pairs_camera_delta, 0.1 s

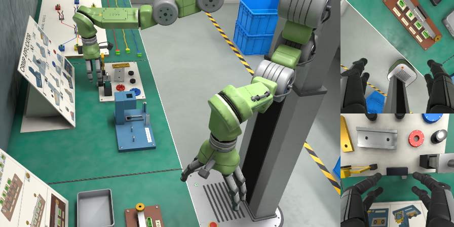R -320 -171 1496, 2 77 64, 17 63 -76, 67, tips 18 -42 147, 18 42 147, -18 42 147, -18 -42 147. L 107 184 876, -6 78 63, -82 -40 41, 126, tips 18 74 147, 18 -74 147, -18 -74 147, -18 74 147. Base. Camera 1681, 7 -78 -62

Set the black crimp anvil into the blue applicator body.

R: position x=+0 y=+0 z=+0 rotation rx=+0.1 ry=+0.1 rz=+0.3 grip=+1 thumb thumb_x=+0 thumb_y=-1 thumb_z=+0 index index_x=+0 index_y=+0 index_z=+0 middle middle_x=+0 middle_y=+0 middle_z=+0 ring ring_x=+0 ring_y=+0 ring_z=+0 | L: position x=+0 y=+0 z=+0 | base forward=+0 left=+0 turn_left=+0.0
